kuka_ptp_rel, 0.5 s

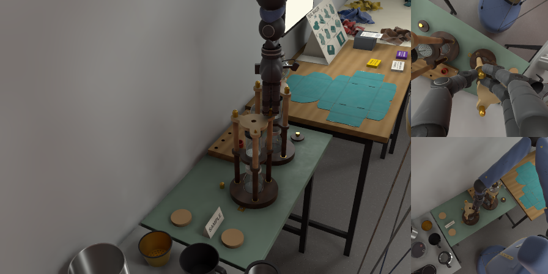R joints 106 24 -122 124 -58 -1 72, 571 -51 291, -2 5 -100, -40 91 5, 5, tips 0 -14 177, 15 14 178, -15 12 178. Torso joints 932. Base. Camera 163 998 946, 44 -70 -56, -87 -50 -7

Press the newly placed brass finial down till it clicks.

PTP_REL {A1 0.84, A2 0.27, A3 0.60, A4 0.48, A5 -0.50, A6 0.88, A7 0.36}
GRIP(35.8)
SET_thumb({thumb_x 0.0, thumb_y -18.1, thumb_z 1.0})
SET_index({index_x 0.0, index_y 17.4, index_z 0.9})
SET_middle({middle_x 0.0, middle_y 19.2, middle_z 1.0})
